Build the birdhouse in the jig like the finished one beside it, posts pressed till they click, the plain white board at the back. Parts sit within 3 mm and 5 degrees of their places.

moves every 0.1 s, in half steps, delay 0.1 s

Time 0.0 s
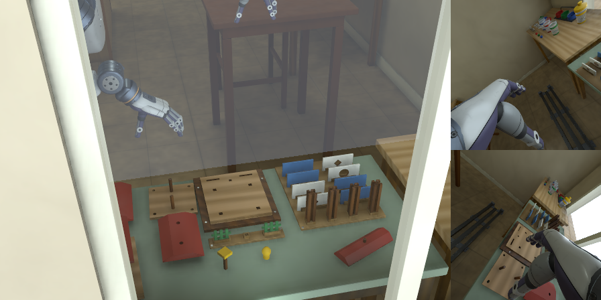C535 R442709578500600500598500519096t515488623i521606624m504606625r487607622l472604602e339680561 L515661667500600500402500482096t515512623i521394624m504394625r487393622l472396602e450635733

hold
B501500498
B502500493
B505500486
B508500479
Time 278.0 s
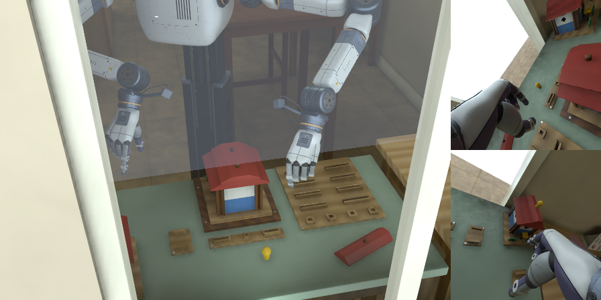C535 R426713551500600500471500404066t515491624i515600625m506543574r490540566l479539559e360651614 L537726538497600498538503593017t515476624i516432625m506456574r490460566l479461559e589639621

L563532466501460498500t500500501i500496501m500500501r500500501
L564530464502458499500
L562530463502458499500i500498500
L562532465502460499500
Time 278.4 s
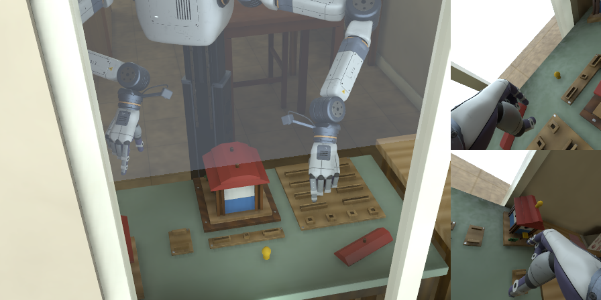C535 R426713551500600500471500404066t515491624i515600625m506543574r490540566l479539559e360651614 L550732531497600498511502599017t515475624i516431626m506456574r490460566l478461560e588642619

L563532466501460498500
L566532464501458498500e484526477
L563530466501460498500
L562530465501460498500
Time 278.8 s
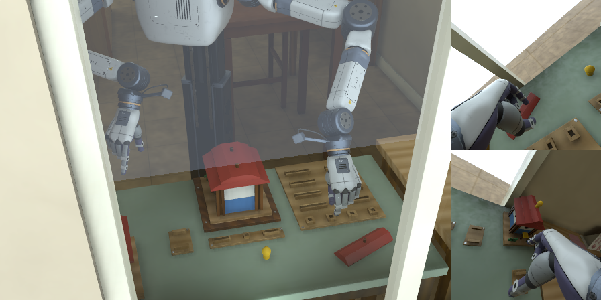C535 R426713551500600500471500404066t515491624i515600625m506543574r490540566l479539559e360651614 L562738524498600499484501599017t515476625i515431625m506456575r490460566l478461560e585648616

L561534467502460499500
L559534467502460499500
L552532471502466499500
L542530476501470498500
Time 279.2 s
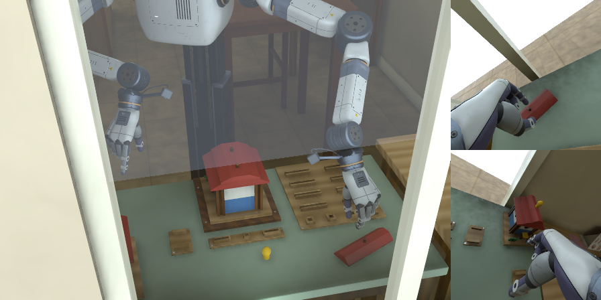C535 R426713551500600500471500404066t515491624i515600625m506543574r490540566l479539559e360651614 L574744518499600500458500591017t515475625i515431625m506456575r490460566l478461560e580655611

L527528485501480498500
L515522492
L507514498
L502506499
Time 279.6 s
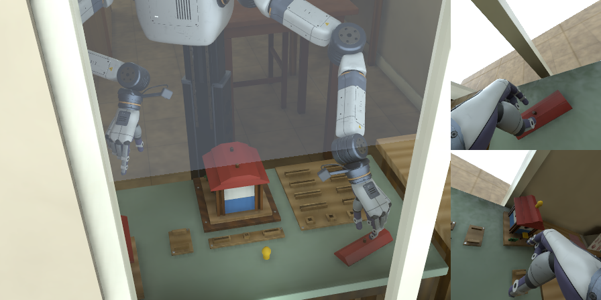C535 R426713551500600500471500404066t515491624i515600625m506543574r490540566l479539559e360651614 L580750514499600500445499583017t515475625i515431625m506456575r490460566l478461560e576661607

hold
hold
hold
L500510500t500494500i500503501
L501522502500498500500
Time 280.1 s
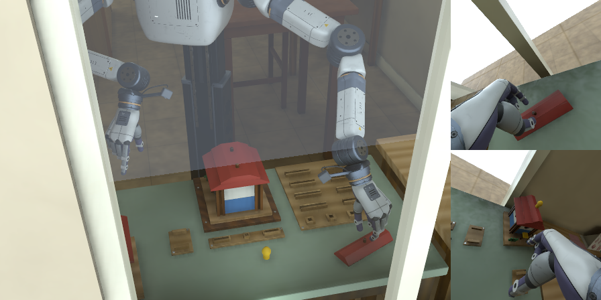C535 R426713551500600500471500404066t515491624i515600625m506543574r490540566l479539559e360651614 L581751514500600500445500584017t515475625i515431625m506456575r490460566l478461560e575661606

L499528502t500494500i500504500
L500522500t500495500i500507500
L500516500t500495500i500507500
L500510500t499495500i500506500
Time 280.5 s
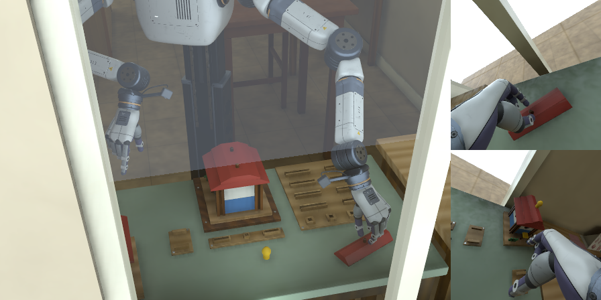C535 R426713551500600500471500404066t515491624i515600625m506543574r490540566l479539559e360651614 L581755514500600500444499583008t515469625i516436626m506456575r490460566l478461560e574664606

Lt500495500i501507500
L500502500t500495500i501507500
Lt500494499i501507499
Lt500496498r500500499
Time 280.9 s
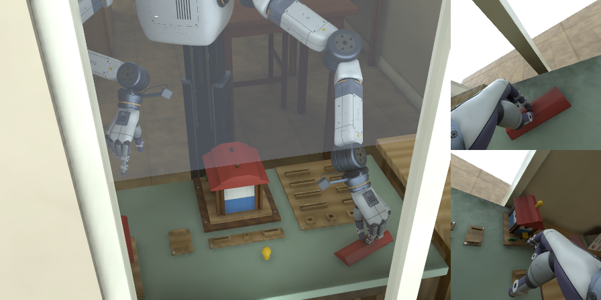C535 R426713551500600500471500404066t515491624i515600625m506543574r490540566l479539559e360651614 L581756514500600500444500583000t515464625i516443627m506456575r490460566l478461560e573665605

Lt501492497i502509496m500500497r500500497l501500498
Lt501490496i501510496l501500497
L500498500t501489497m500500497r500500497
L500492500m500500497r500500497l501500497
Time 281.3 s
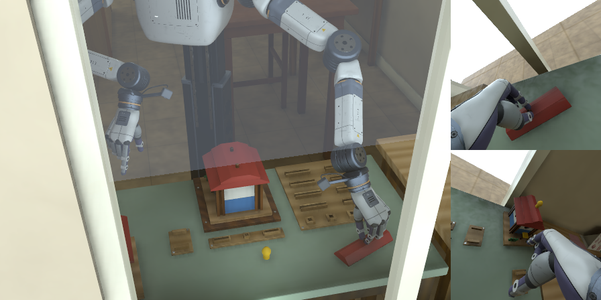C535 R426713551500600500471500404066t515491624i515600625m506543574r490540566l479539559e360651614 L581756514500600500444500583000t515463624i516445626m506456572r490460564l479461558e573665605

L502486501t501490497m500500497r500500497
L502478501t501492497i501508497m500500497r500500497l500500498
L500472500m500500497r500500497l500500498
L498468499m500500497l500500498
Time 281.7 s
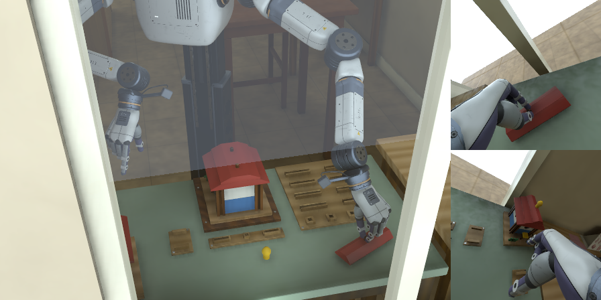C535 R426713551500600500471500404066t515491624i515600625m506543574r490540566l479539559e360651614 L581754514500600500444500583000t515463624i516445626m506456569r490460561l479461555e574663606

L500476500m500500497r500499498l500499498
hold
hold
Lt501490498i501509497m500499498r499499499l500499499
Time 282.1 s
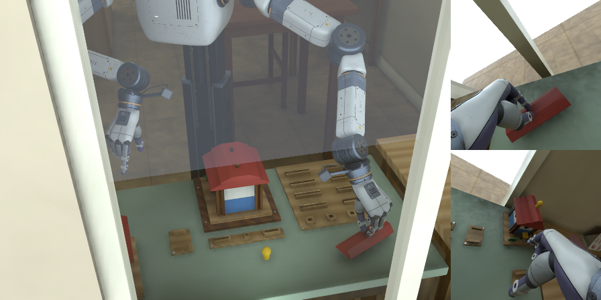C535 R426713551500600500471500404066t515491624i515600625m506543574r490540566l479539559e360651614 L581750514500600500444500583000t515463624i516445626m506456566r490460558l479460553e576661607

Li502510497
L498488499500504500500m500499498r500499499l500499499
L498468499498512499500r500499499l500499499
L498444501498522499500
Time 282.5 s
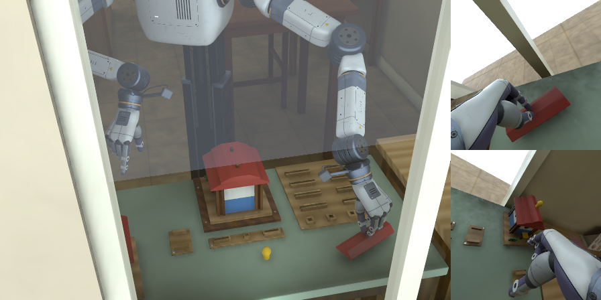C535 R426713551500600500471500404066t515491624i515600625m506543574r490540566l479539559e360651614 L581749514500600500445499583000t515462625i516444626m506455564r490459557l478459552e576661607

L497428503498532499500
L487420509500538500500t502492497i501510497r500499499
L475418514500542500500t502491497
L461428522499542502500i501511496
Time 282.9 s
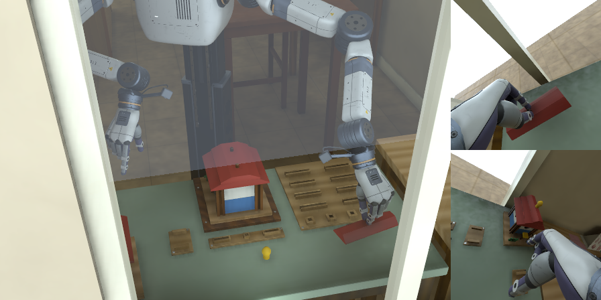C535 R426713551500600500471500404066t515491624i515600625m506543574r490540566l479539559e360651614 L580737515500600499462501592000t515462625i517444626m506455563r490458556l478458551e582652612

L448440529499542502500
L438450535499542502500
L431462539500542500500
L429470540500542500500
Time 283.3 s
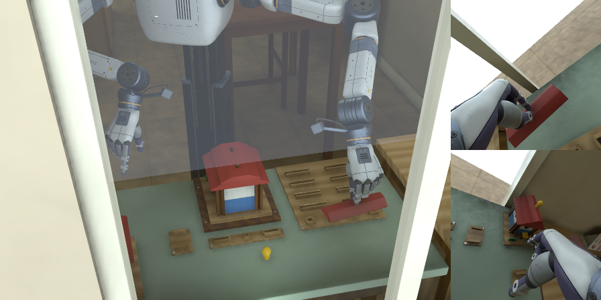C535 R426713551500600500471500404066t515491624i515600625m506543574r490540566l479539559e360651614 L571724520500600499489501599000t516463625i516445626m506455563r490457556l478458551e587642618

L426476542499542502500
L427476540499542502500
L426476542499542502500
L426476542499542502500
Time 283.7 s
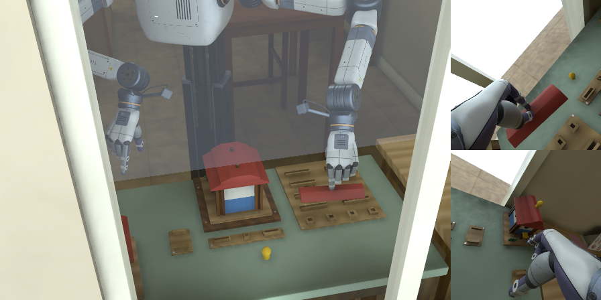C535 R426713551500600500471500404066t515491624i515600625m506543574r490540566l479539559e360651614 L556719528499600498518502598000t516463625i516445626m506455563r490457556l478458551e589636622

L426476542500542500500
L424476541500542500500
L425476539500542500500t500490497
L426476542499542502500
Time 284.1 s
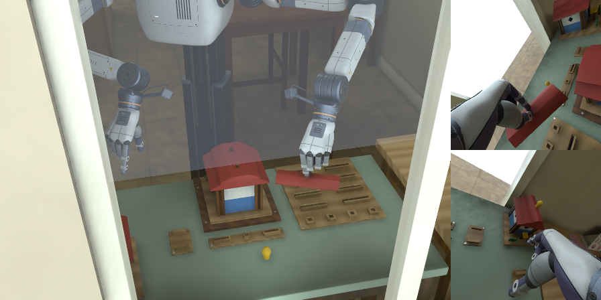C535 R426713551500600500471500404066t515491624i515600625m506543574r490540566l479539559e360651614 L542714536499600498545502589000t516463625i516445626m506455563r490457556l478458551e590633624

L429476540499542502500
L429476540499542502500
L426476542500542500500
L426476542500542500500
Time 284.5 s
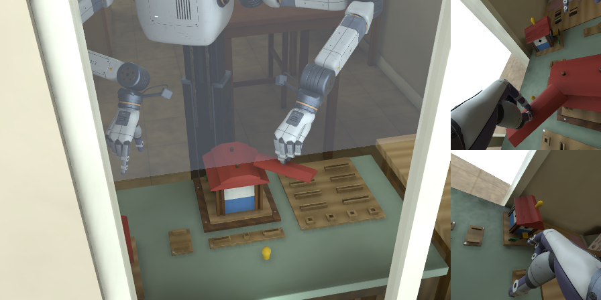C535 R426713551500600500471500404066t515491624i515600625m506543574r490540566l479539559e360651614 L528709544498600498568503573000t516463625i516445626m506455563r490457556l478458551e590633624

L424476541500542500500
L425476539499542502500
L424478541500542500500
L427484540500540500500
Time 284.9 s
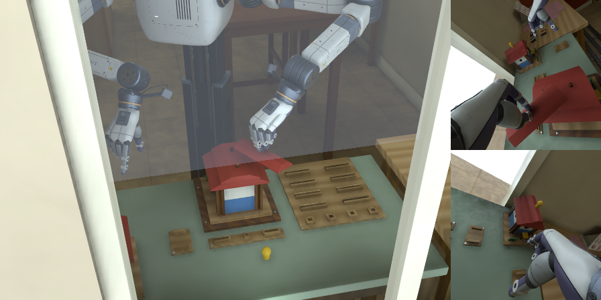C535 R426713551500600500471500404066t515491624i515600625m506543574r490540566l479539559e360651614 L513705552498600498586503551000t516463625i516445626m506455563r490457556l478458551e589636621

L426494542500540500500e482530466
L438510535501536502500
L453528526501534502500
L473538515500524500500
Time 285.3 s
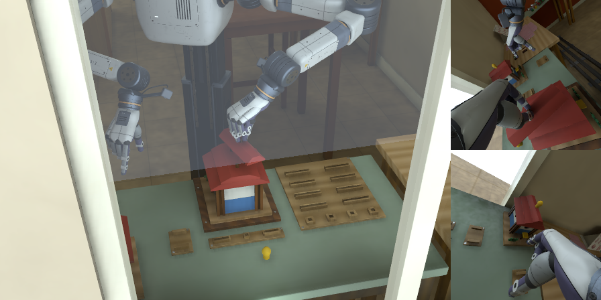C535 R426713551500600500471500404066t515491624i515600625m506543574r490540566l479539559e360651614 L499703559497600498596503526000t516463625i516445626m506455563r490457556l478458551e586641616

L490536507500514500500t499490497
L498524501500506500500
hold
L500502500
